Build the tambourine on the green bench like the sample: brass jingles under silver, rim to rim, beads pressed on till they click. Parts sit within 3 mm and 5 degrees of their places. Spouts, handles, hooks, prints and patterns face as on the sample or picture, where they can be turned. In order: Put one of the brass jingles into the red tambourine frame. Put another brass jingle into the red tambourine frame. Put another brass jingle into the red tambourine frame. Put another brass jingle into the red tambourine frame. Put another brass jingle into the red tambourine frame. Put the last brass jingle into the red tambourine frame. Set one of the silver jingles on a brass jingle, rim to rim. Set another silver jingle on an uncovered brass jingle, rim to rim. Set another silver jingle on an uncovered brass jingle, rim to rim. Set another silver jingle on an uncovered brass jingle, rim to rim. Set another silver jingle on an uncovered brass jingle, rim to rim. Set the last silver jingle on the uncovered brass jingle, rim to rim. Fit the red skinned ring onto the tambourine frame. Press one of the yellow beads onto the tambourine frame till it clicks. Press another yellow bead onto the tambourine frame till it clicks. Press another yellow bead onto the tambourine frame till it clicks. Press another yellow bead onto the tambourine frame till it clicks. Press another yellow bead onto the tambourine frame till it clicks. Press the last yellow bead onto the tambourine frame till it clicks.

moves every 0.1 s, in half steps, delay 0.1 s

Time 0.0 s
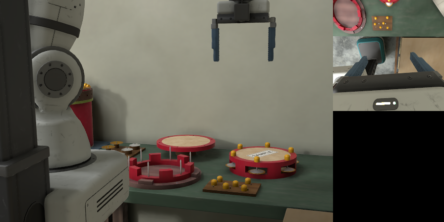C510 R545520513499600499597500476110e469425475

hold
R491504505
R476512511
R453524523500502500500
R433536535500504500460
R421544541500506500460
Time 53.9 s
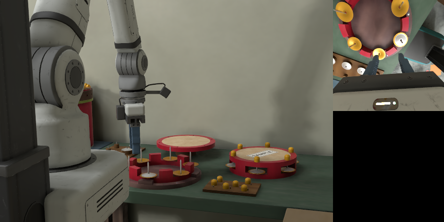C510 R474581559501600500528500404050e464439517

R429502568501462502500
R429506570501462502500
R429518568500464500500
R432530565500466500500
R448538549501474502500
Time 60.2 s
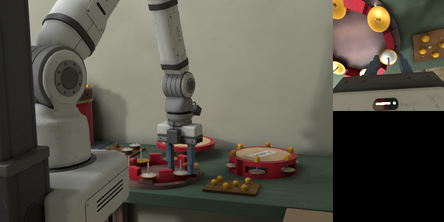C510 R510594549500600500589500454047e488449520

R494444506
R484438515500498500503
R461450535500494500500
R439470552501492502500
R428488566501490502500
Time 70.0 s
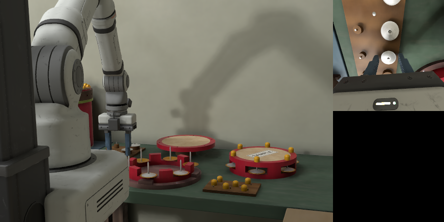C510 R462599609500600500598500480042e456469549

hold
hold
hold
R500496500500500500496
R500478500
R503458497
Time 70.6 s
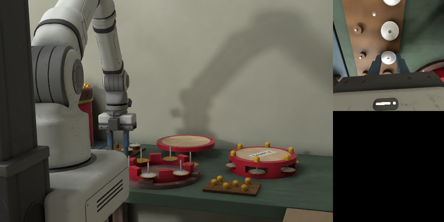C510 R462597609500600500598500480037e456468548

R514434490
R529424479
R555442460
R575468444
R586488438
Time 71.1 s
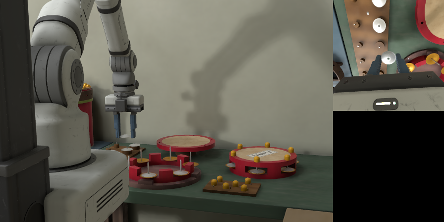C510 R473582601500600501598500480037e462456538

R586496438
R585500436
R587498436
R588498438499500498500
R588500438
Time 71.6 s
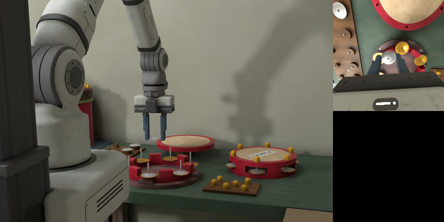C510 R499582583500600500598500480037e475451529

R587502436
R583504437
R566508448
R548508464
R524506482
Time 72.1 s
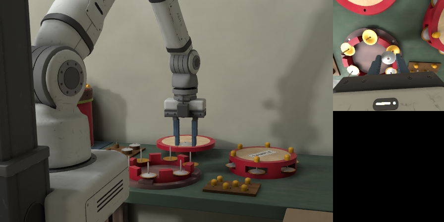C510 R516583570500600500598500480037e486450523

hold
R500500500
hold
hold
R499506498
R499512496
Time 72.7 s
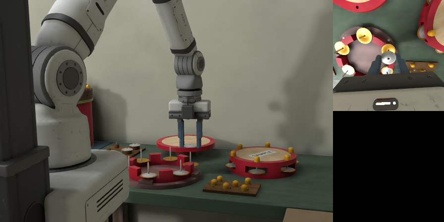C510 R517584569500600500598500480037e486450523

R501520498
R501524498
R500530500
R500532500
R500532500
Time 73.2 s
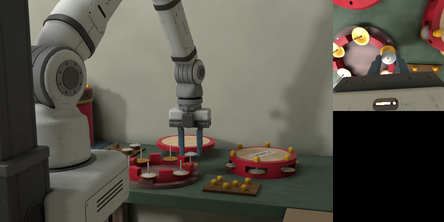C510 R517592569500600500598500480037e489455526

R500528500
R500518500
R500510500500500500510
hold
hold
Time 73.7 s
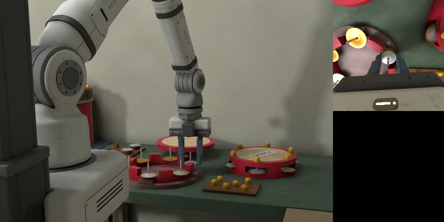C510 R517596569500600500598500480046e490458528

hold
R500500500
hold
hold
hold
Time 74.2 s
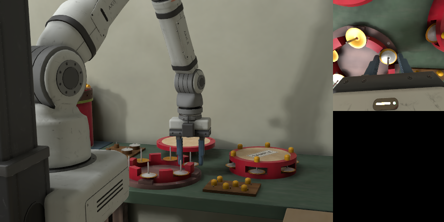C510 R517596569500600500598500480047e490458528

R500480500
R499460502
R492442509
R481436520500502500503
R459450544500506500500
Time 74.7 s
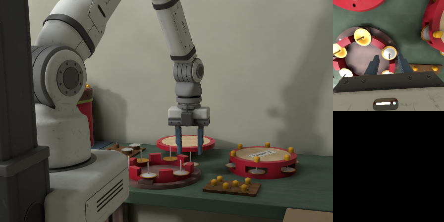C510 R516585571500600500598500479050e486451524

R441472566500508500500
R432490577500510500500
R430498580500510500500
R430500580501512502500
R429500581501512502500
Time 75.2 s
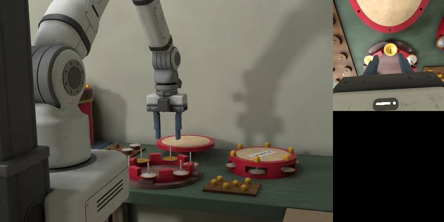C510 R498581591500600500595500470050e475454532

R429500581501512502500
R430500578500512500500
R430500578500512500500
R430504578501512502500
R432518577502512501500
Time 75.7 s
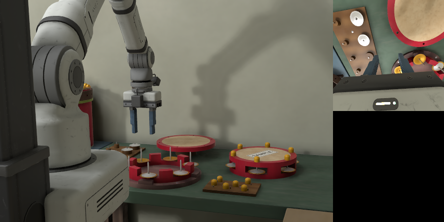C510 R477582615500600500591500458050e464462543

R438532571502510499500
R453540552500506500500
R472538532501504502500
R488524514
hold
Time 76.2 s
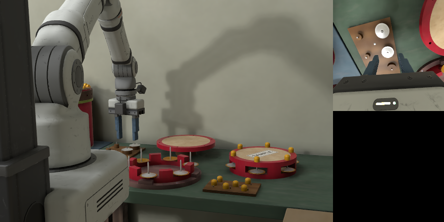C510 R468590625500600500589500454050e459474552

hold
hold
hold
hold
R501510498
R501524496
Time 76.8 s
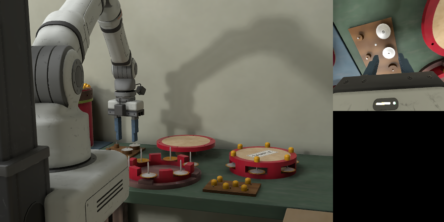C510 R468591625500600500589500454050e459475552

R501534498
R499534498
R500526500
R500514500
R500506500
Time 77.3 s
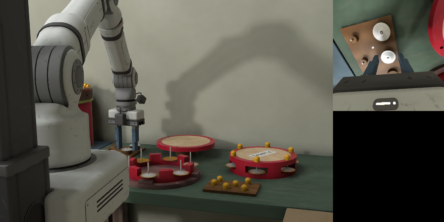C510 R468598624500600500589500454050e459479554

hold
R500500500500500500484
hold
hold
hold
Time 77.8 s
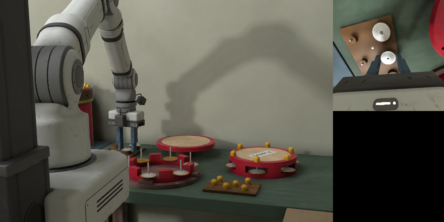C510 R468599624500600500589500454037e459479554

R500496500
R500478500
R501458496500500500496
R505436482
R512424463
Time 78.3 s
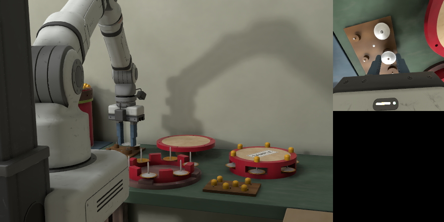C510 R468591623500600500589500454037e459473551

R520440437
R528466414
R533488402
R533496398
R533500398
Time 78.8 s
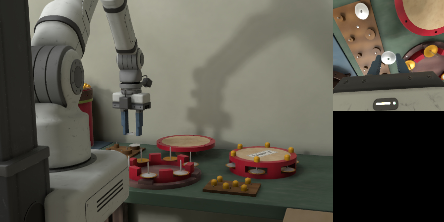C510 R476582600500600500589501454037e463455538

R533502402
R526508421499500498500
R518510444
R510506472
R503502491
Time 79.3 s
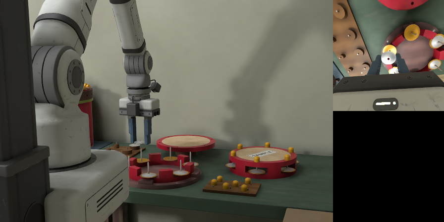C510 R482583582500600500589500454037e467449530

hold
hold
R500504500
R499512498
R499520498
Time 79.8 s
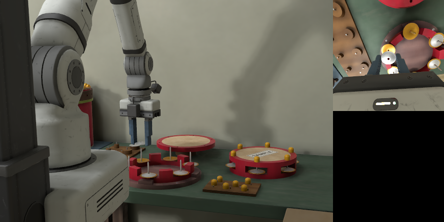C510 R482585582500600500589500454037e467449531

R500524500
R500530500
R500534500
R500532500
R500528500
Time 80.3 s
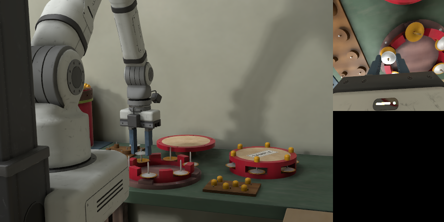C510 R482593582500600500589500454037e468454535

R500518500
R499510498500500500510
R500504500
hold
hold
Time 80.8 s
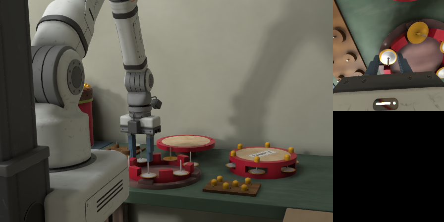C510 R482596582500600500589500454047e469456537

hold
hold
R499482498
R498462501
R498444507500502500500
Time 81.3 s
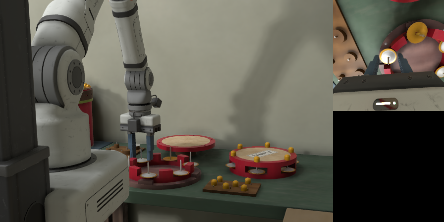C510 R482592582500600500589500454047e468454535

R496438520500506500503
R492450550500510500500
R489468579500516500500
R488488596498520501500
R487496600501522502500
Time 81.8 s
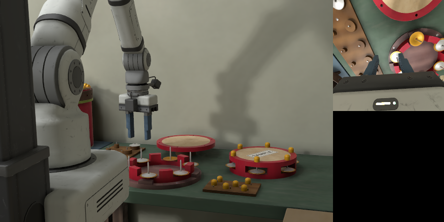C510 R479581598500600500583499444050e465454536

R485500601501524502500
R485500601500526500500
R485502601502526499500
R486506598502524499500
R486520592502522501500
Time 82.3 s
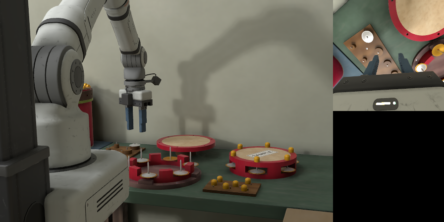C510 R475582625500600499568499427050e462471549

R487534586502520501500
R490540564500516500500
R493536540500510500500
R497522518
hold
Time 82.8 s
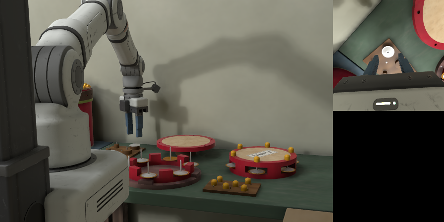C510 R473590640500600499558499419050e461489558

hold
hold
R502510499
R503522497
R501532498
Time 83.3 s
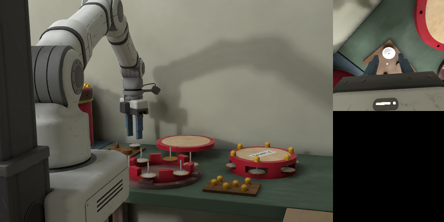C510 R473594639500600500558500419050e462490558

R499534498
R500526500
R500514500
R500506500
hold
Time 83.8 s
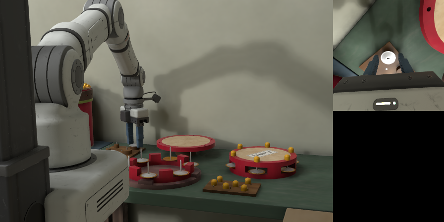C510 R473599639500600500558500419050e462493559

hold
R499500498500500500484
hold
R500498500
hold
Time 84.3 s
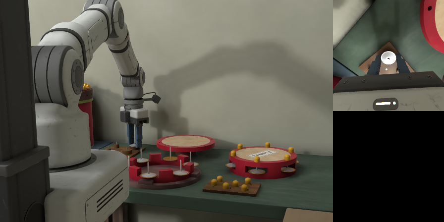C510 R473599639500600500558500419037e462493559

R500496500
R500482500500500500495
R501464498500502500500
R507440488500506500500
R515426474500512500500
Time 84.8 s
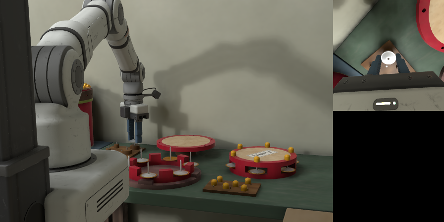C510 R474589638500600500556500417037e462488557

R526438450500518500500
R537462430500522500500
R546482419500524500500
R549492414500526500500
R548500412498528501500
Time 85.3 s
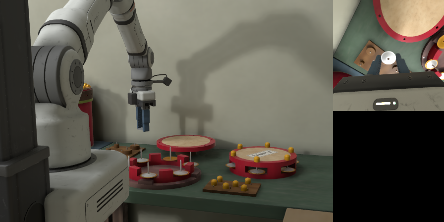C510 R485582618500600501536501407037e467468546

R548500412498530501500
R549500414500530500500
R549500414500528500500
R549500414498524499500
R546502417498522499500
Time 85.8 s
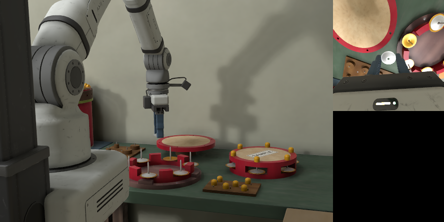C510 R499582594500600500511500401037e475457535

R536506434500516500500
R526510454500510500500
R513508475
hold
hold
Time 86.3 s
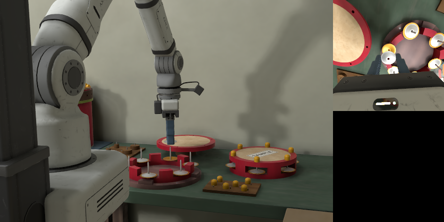C510 R503584586500600500505500400037e478454531

hold
R500506500
R500512500
R500518500
R500524500
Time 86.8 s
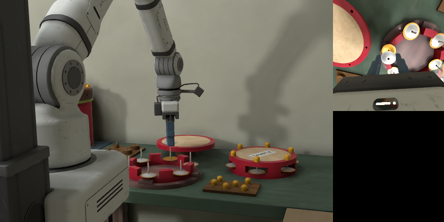C510 R503587586500600500505500400037e479455532

R500530500
R500532500
R499532498
R500528500
R500518500
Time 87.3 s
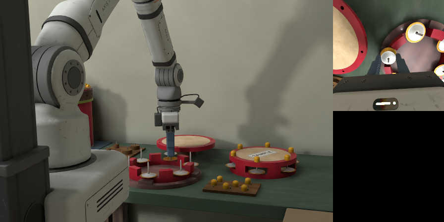C510 R503595586500600500505500400037e480460536

R500510500500502500510
R500504500
hold
hold
hold
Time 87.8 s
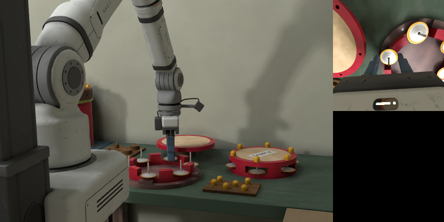C510 R503596586500600500504500400047e481461537

hold
R499478498
R499456498
R498440501505504503500
R497436505511510503486
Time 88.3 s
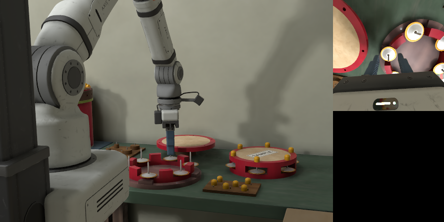C510 R503588586499600502503502400047e479456533

R498446507518518505500
R494464508525522505500
R493474512528526504500
R492478515527528500500
R489482520525528494500
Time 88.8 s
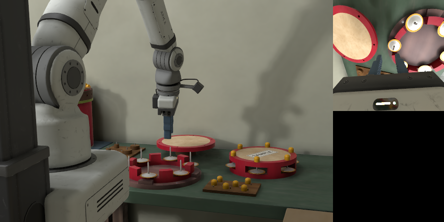C510 R501577589501597526479525406033e477447524

R486486523524528490500
R487492525522530491500
R486494523523528493500
R487496521519524494500
R490500516517520495500
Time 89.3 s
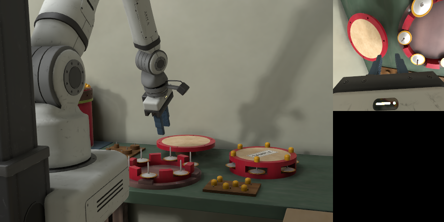C510 R498576595516589542460545420033e471445523

R491500517518518497500
R489500520522520497500
R488498522526524496500
R487500525527526494500
R485502527526524490500
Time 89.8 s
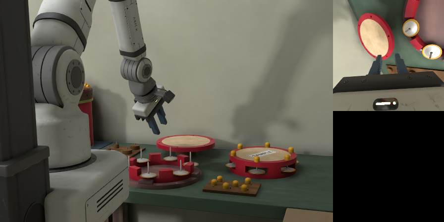C510 R495576601530577556447562442033e466447528

R485504526522524483500
R485504526516526478500
R487506525511528476500
R488510522509528474500
R487512521507528475500
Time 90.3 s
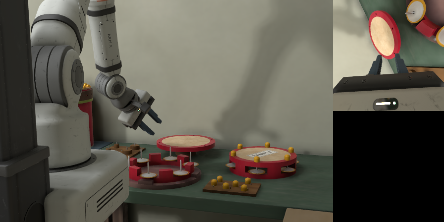C510 R491578608559560554451580464033e455455539

R487514521506530477500
R489520518506532479500
R491524513507534481500
R494528508505532484500
R499528504503528489500
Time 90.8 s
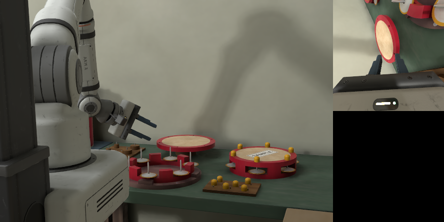C510 R489583612580546538458589481033e444471551

R507532504502518493500
R516538505
R514528504
R507510502
hold
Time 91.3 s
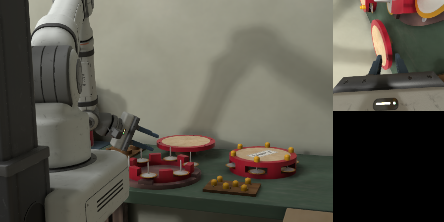C510 R491590613584543531459590485033e444480555

hold
R511504503
R521510506
R528514508
R526514511
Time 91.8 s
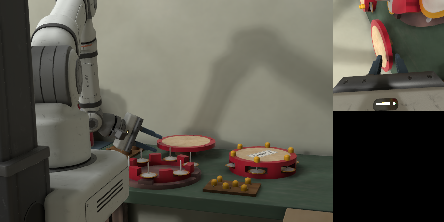C510 R495592614584544532459590485033e446482556

R521510508
R514504506
R507488502502500493500
R504474501505500484500
R500470500507500481500
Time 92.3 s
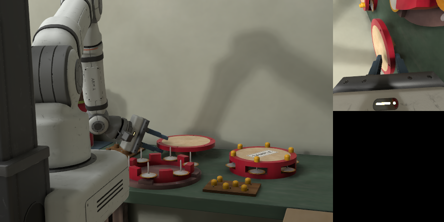C510 R499591616587538532464592486033e448484557

R498474499507500481467
R498482499507500481500
R498490499507500481500
R498496499505500488500
hold
